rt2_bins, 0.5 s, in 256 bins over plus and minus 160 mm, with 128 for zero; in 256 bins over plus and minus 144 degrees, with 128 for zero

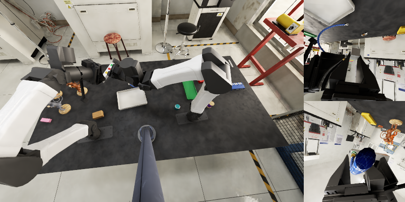R 348 103 201, 75 65 -15, -61 58 -53, 35. L 305 190 190, 63 -45 -63, 63 77 7, 21. Camera -98 -11 625, 45 -8 -89, -18 -98 0

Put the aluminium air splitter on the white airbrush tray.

0 129 132 126 91 90 137 137 128 128 128 128 128 128 216
